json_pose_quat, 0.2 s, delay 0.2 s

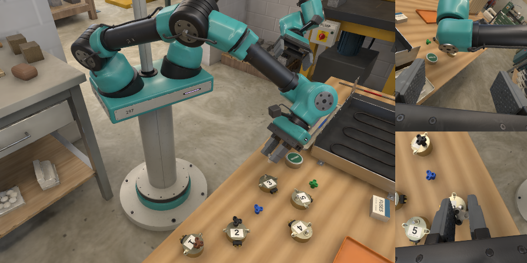R 705 48 900, 3 -72 -70, -100 -4 0, 21. L 510 293 1043, 73 -66 -20, -56 -73 39, 94. Camera 1074 -411 1444, -66 40 -64, 52 85 0
{"right": {"position": [0.705, 0.048, 0.900], "rotation": [0.271, 0.666, -0.637, 0.279], "gripper": 0.021}, "left": {"position": [0.510, 0.293, 1.043], "rotation": [0.341, 0.763, -0.126, 0.535], "gripper": 0.094}}

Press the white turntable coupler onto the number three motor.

{"right": {"position": [0.714, 0.047, 0.871], "rotation": [0.225, 0.642, -0.708, 0.190], "gripper": 0.000}}
